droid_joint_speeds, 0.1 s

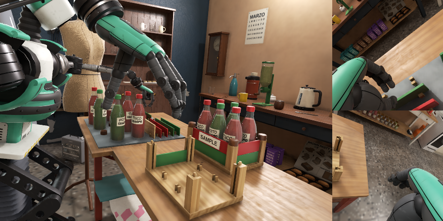R joints 117 109 -72 132 -95 92 -140, 355 -422 300, 0 1 -100, 94 -34 -1, 96, tips 15 -12 123, 21 106 124, 4 106 125, -13 107 122, -28 104 102. L joints 110 86 -107 79 87 -44 8, 541 586 108, 4 0 -100, -98 -21 -4, 13, tips 15 -33 124, 23 -61 125, 6 -61 125, -10 -40 66, -22 -39 59. Torso joints 206. Base. Camera 305 -769 368, 25 95 -21, 97 -25 6

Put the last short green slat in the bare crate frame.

[0.00, 0.00, 0.00, 0.00, 0.00, 0.00, 0.00, 0.00, 0.000, 0.000, 0.000, 0.000, 0.000, 0.000, 0.000, 0.000, 0.000, 0.000, 0.000, 0.000, 0.000, 0.000, 0.000, -0.11, -0.06, -0.03, -0.10, 0.04, 0.12, -0.04, 0.86, 0.000, 0.000, 0.000, 0.000, 0.000, 0.000, 0.000, 0.000, 0.000, 0.000, 0.000, 0.000, 0.000, 0.000, 0.000, 0.000, 0.000, 0.000, 0.00]
